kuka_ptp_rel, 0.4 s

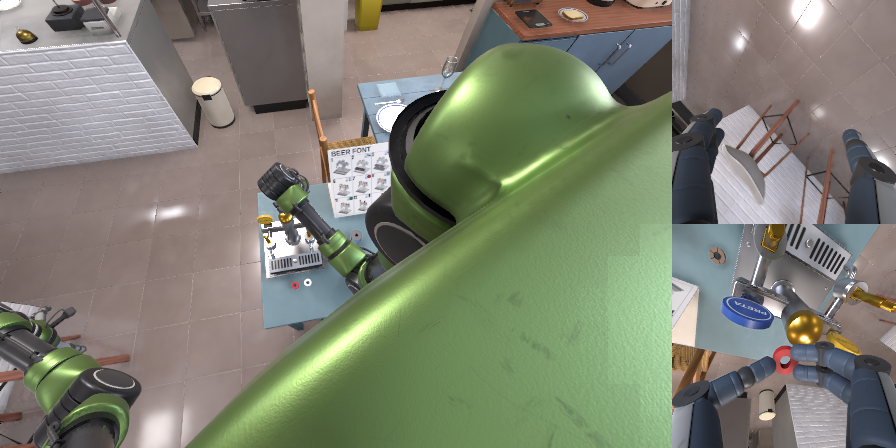R joints 1 -1 115 -34 -101 -89, 495 -276 1015, 27 10 -96, 12 98 14, 14, tips 0 -16 129, 12 15 130, -12 15 130. L joints 18 36 57 -13 -103 -16, 688 443 984, 45 16 -88, -89 4 -45, 126, tips 0 75 145, 12 -74 147, -12 -74 147. Torso joints 770. Base. Head -48 63. Camera 77 -46 1756, 30 -34 -89, -74 -67 0

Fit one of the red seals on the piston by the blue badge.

R: PTP_REL {A1 -4.96, A2 -7.58, A3 6.38, A4 -4.21, A5 -0.53, A6 -14.46}
R: GRIP(13.5)
L: PTP_REL {A1 -0.02, A2 0.11, A3 -0.24, A4 0.00, A5 0.10, A6 0.04}
